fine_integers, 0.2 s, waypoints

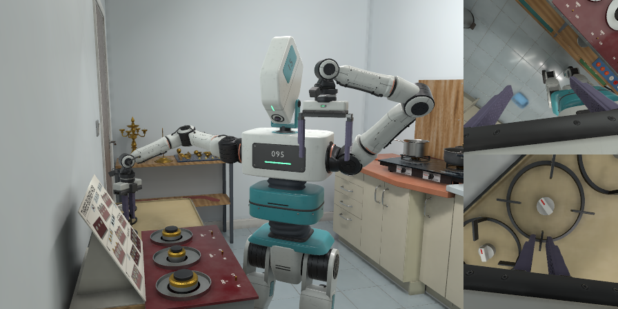R 148 -704 42, 0 0 -100, -100 10 0, 24. L 286 200 416, 0 1 -100, 0 -100 -1, 128. Base. Camera 1514 491 638, -88 -44 -18, -44 90 -1
14849,-70363,4183,-21092,23239,-9,2371,28643,19991,41566,-31348,-18,-51,12800,0,0,0

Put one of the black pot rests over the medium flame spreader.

14852,-70350,3909,-21095,23238,-35,2371,28642,19997,41563,-31346,-19,-49,12800,1,1,-1
